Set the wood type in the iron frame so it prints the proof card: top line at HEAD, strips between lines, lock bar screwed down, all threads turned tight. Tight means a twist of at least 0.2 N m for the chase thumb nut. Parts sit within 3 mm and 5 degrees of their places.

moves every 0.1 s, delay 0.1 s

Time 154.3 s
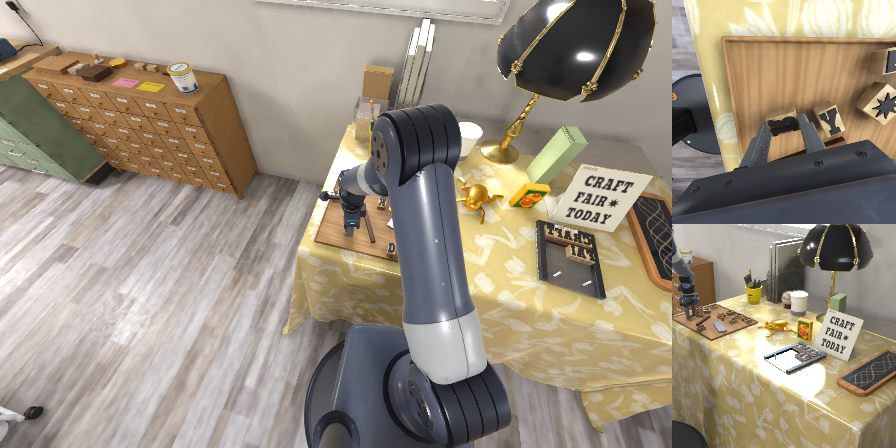C556 R510682367500600501497499600041e524556318

R503475499
R508469499
R521475497500501500500
R535487495499502500500
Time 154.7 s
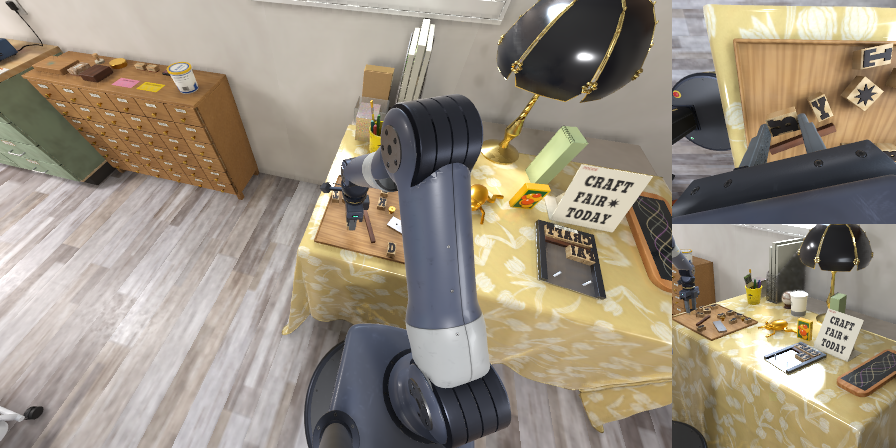C556 R512672367500600501497499600041e526551314

R550496494499504500500
R561499493500505500500
R568499492501504500500
R568499491500504500500
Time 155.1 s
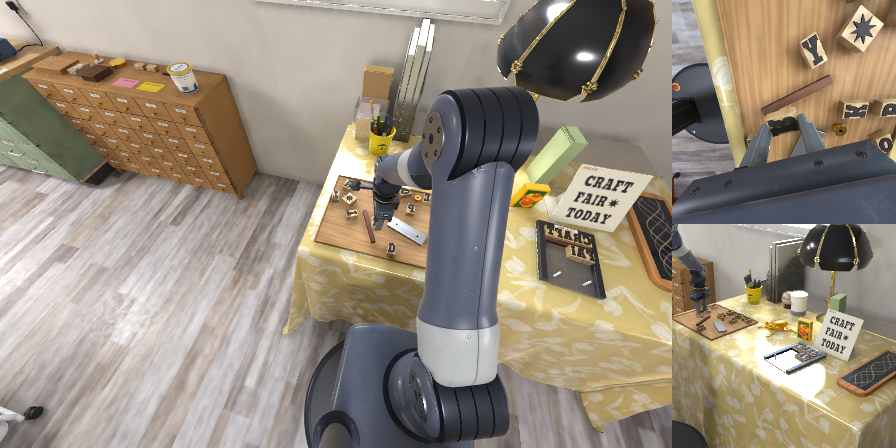C556 R539671364499600501504499600041e541546311

R568500491500505499500
R569500491500505499500
R568499491500505499500
R568499492500505499500
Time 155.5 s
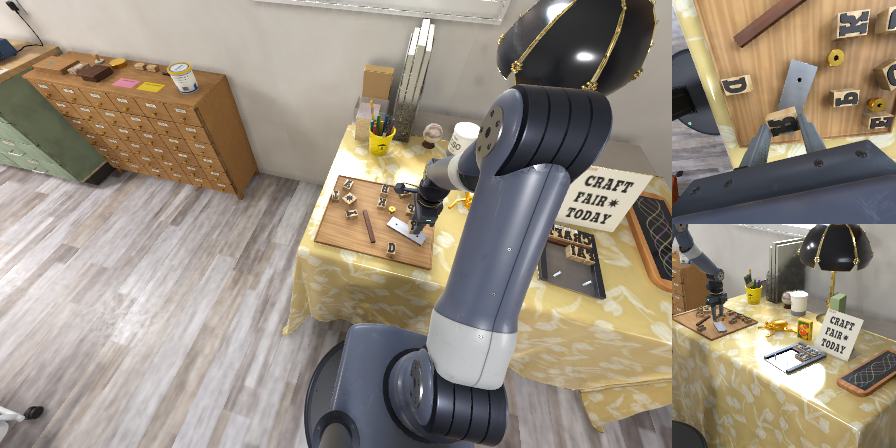C556 R565671361499600500510500599041e553546310

R569500492500504499500
R569500491500504499500
R569500491500505499500
R569500492500505499500
